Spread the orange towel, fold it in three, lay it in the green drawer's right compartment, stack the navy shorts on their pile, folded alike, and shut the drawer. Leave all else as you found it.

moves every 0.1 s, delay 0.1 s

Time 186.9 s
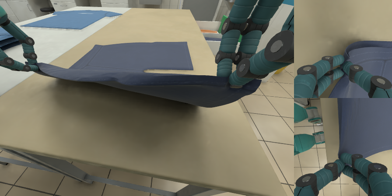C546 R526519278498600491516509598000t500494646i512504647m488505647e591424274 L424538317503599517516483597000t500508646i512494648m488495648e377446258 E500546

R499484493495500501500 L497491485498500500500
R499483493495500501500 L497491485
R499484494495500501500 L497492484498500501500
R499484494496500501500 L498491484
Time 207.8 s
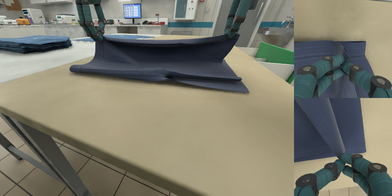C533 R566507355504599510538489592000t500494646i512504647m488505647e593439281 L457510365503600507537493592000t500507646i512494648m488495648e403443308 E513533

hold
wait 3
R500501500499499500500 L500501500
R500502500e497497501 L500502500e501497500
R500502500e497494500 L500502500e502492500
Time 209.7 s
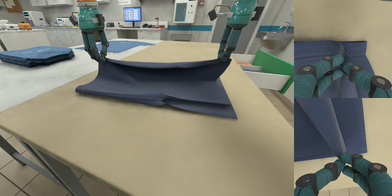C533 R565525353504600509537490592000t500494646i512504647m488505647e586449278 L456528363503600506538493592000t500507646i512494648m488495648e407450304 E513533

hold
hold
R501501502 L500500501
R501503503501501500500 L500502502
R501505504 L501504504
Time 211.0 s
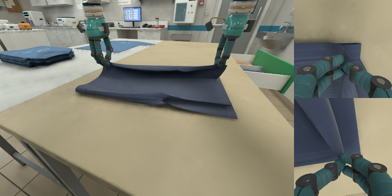C533 R568533360505599513538486592000t500494646i512504647m488505647e581458282 L459534369503600507537493592000t500507646i512494648m488495648e413456308 E513533

R504511509 L503510508501500500500
R504511509502500499500 L503510507
R504511509 L502509508
R503511509502500499500 L503509508
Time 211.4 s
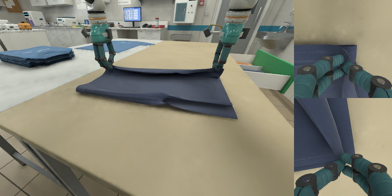C533 R569537363506599515537484591000t500494646i512504647m488505647e578462283 L460538372503600508537492592000t500507646i512494648m488495648e416458309 E513533

R503511509 L502509507
R503510508 L502508506
R502507506501500500500 L502506506501500500500
R502505504 L502504504
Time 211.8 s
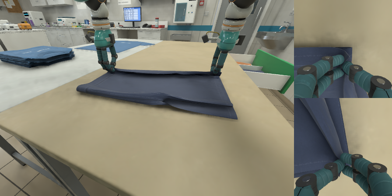C533 R571542367507598517537482591000t500494646i512504647m488505647e571469284 L461542375503600508537492592000t500507646i512494648m488495648e420462310 E513533

R502504503501500499500 L501502502
L500501501
hold
hold
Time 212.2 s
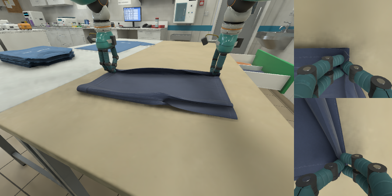C533 R571543368507598518537481591000t500494646i512504647m488505647e568472285 L461543376503600508537491592000t500507646i512494648m488495647e421463310 E513533

R501500502501500500500i500480489 L501500502t500473484
R501500503502500499500t500515490i500490493m500490494 L502500504t500483490i500511493m500511493
R502500504503500499500t500495497i500508498m500508498 L502500504t500504497i500494498m500493498
R502499504503500499500t500480499i500517499m500518499 L501499504t500518499i500482499m500483499
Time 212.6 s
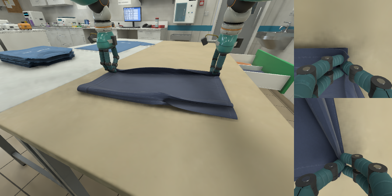C533 R571543370508598520537478590000t500494645i512505646m488506646e569471285 L462543377503600508537491592000t500507645i512492646m488493646e423464311 E513533

R502499503503501499500t500477501i500521501m500521501 L501499504t500521500i500480500m500479500
R501499503502500499500t500481501i500518501 L502500504t500517501
R501499504502500499500t500493501i500510501m500508501 L502500504t500507500i500493500m500492500
R500500504503500499500t500499500i500504500m500502500 L502500504
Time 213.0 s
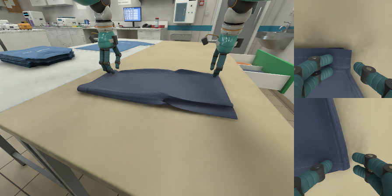C533 R572543371510597523537475589036t500472645i512525647m488525646e571470284 L462543379503600508538491592035t500527645i512474646m488475646e424464311 E513533

R500500503503500499500 L501499504
R501499503502500499500 L502499504
R502499503502500499500 L502499504
R502500503503500499500 L502500503
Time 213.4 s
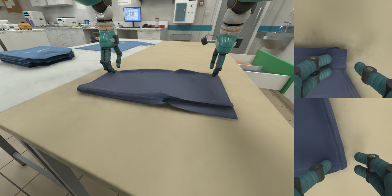C533 R572543372511596527537471588037t500472645i512527647m488526646e572470284 L463543380503600508538491592037t500528645i512474646m488474646e427465311 E513533

R502499503503500499500 L501500503
R501499503 L501500503
R500500502501500500500 L501500502
hold
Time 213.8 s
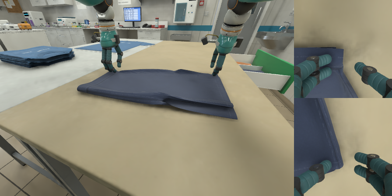C533 R573543374512595530536468587037t500472645i512527647m488526646e573469284 L464543382503600508538491592037t500528645i512474646m488474646e429466312 E513533

hold
hold
R499495498t500496500i500504500m500505500 L500495499t500505500i500495500m500495500
R498490496499500500500t500488500i500512500m500512500 L500490498t500512500i500488500m500488500
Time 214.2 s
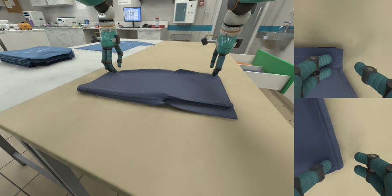C533 R573543374512595530536467587037t500472645i512527647m488526646e573469284 L464543382503600508538491592037t500528645i512473646m488474646e429466312 E513533

R498484494498500501500i500511500e507483499 L500484496
R496481491497500501500m500508500 L501480493
R495477487496499501500 L502476490
R493476482495498502500 L504475487499499500500
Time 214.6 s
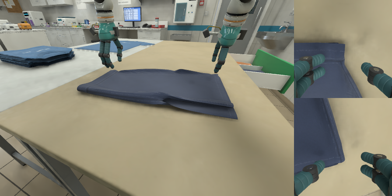C533 R572535370511595527536470588059t500461645i512537647m488537646e577462283 L464535379503600509537491592059t500539645i512463646m488463646e426461311 E513533

R492475480495498502500 L505476485498498500500
R491476479494497502500 L507476483498497500500
R490477477494497502500 L509477481498496500500
R490478475494497502500e512477491 L512479479498496500500
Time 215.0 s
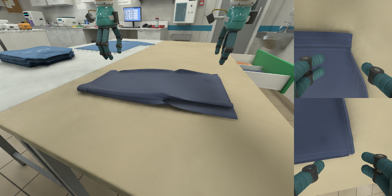C533 R567523360507598519533479592060t500461645i512538647m488538646e585450279 L467523371502600506533493594060t500539645i512462646m488462646e420452309 E513533

R490480473494496502500 L514479477498497501500
R489481473494496502500 L516480474498497501500e499481496
R489482472494497502500 L518482473498496500500
R488483470494497502500 L521484471497496500500
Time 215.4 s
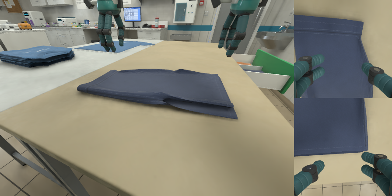C533 R563516349504599512529487595060t500461645i512538647m488538646e589443276 L473516362501600505529495596060t500539645i512462646m488462646e419446308 E513533

R487488468494497502500 L522488469497497500500
R487489469495497502500 L523489470498497500500
R489491471495497501500e508489491 L521491473498497500500
R491494476496497501500e505490493 L518495476
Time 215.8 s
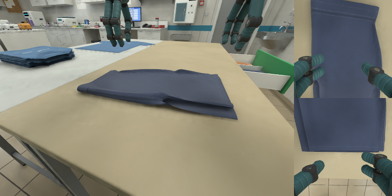C533 R558511335501600505525495597060t500461645i512538647m488538646e595437271 L482510349501600502524498597060t500539645i512462646m488462646e419441307 E513533

R493497483497498501500e504494495 L513497483499499500500
R495498488497499501500e502496497 L509499488499499500500
R497499493 L505500493
L502499498
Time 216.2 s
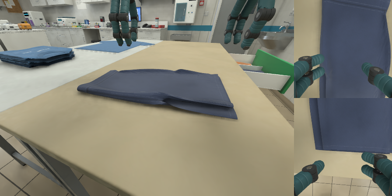C533 R555509328500600501522499597060t500461645i512538647m488538646e596434268 L487509342500600500522500597060t500539645i512462646m488462646e421439307 E513533

hold
hold
R500499500 L500499501
R500490500501500500500e507511498 L500490500501500500500e499499498
R500478500502500500500e510518496 L500477500502500500500e498496494
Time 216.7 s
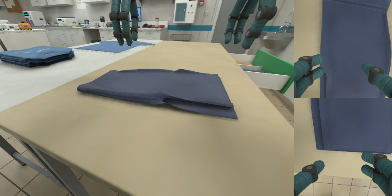C533 R555509328500600500522500598060t500461645i512538647m488538646e598436268 L488509342500600500522500597060t500539645i512462646m488462646e421439306 E513533

R501471500e504515493 L500470500502500500500e500492491
R500476499501500500500e496515494 L500476499501500500500e504494490
R500484500500500500500e489516494 L500484501500500500500e507495488
R500499500498500500500e486523497 L500499501498500500500e509503491
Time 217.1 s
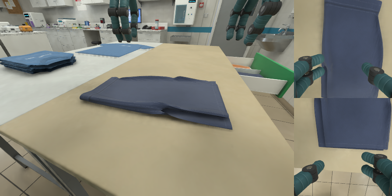C533 R555507327500600503522497597060t500461645i512538647m488538646e598450265 L487507341501600503522497597060t500539645i512462646m488462646e421446302 E513533

R500511500497500500500e490527501 L500510501497500501500e507511497
Re497519503 Le502510502
L500502501
R500495500501500500500
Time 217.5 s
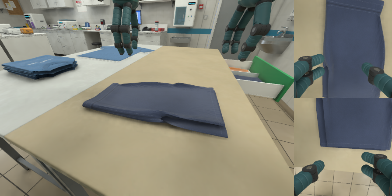C533 R555515327500600500522500598060t500461645i512538647m488538646e594465264 L488515341500600499522501597060t500539645i512462646m488462646e424455300 E513533

R500497499
B499499500
B497496502
B494491504
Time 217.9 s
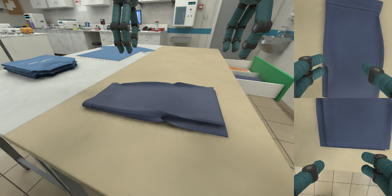C533 R555514327500600501522499598060t500461645i512538647m488538646e595465264 L487514341500600500522500597060t500539645i512462646m488462646e424454300 E513533

B491485507
B487479509
B484475510
B481471512
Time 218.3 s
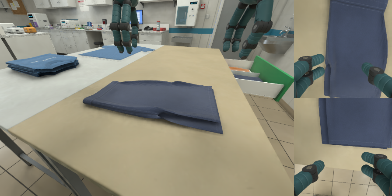C533 R555514327500600500522500597060t500461645i512538647m488538646e595465264 L487514341500600500522500597060t500539645i512462646m488462646e424454300 E513533

B480468514
B478466515
B477465515
B477464515
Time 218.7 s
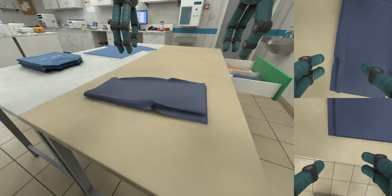C533 R555514327500600501522499597060t500461645i512538647m488538646e595465264 L487514341500600500522500597060t500539645i512462646m488462646e424454300 E513533

B477464515
B478465515
B479467514
B481470513
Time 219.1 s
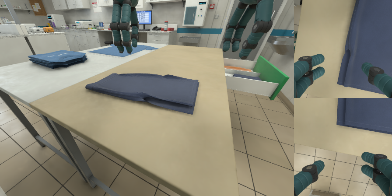C533 R555514327500600501522499598060t500461645i512538647m488538646e594465264 L487514341500600500522500597060t500539645i512462646m488462646e424454300 E513533

B483474511
B486478509
B489483507
B493488505
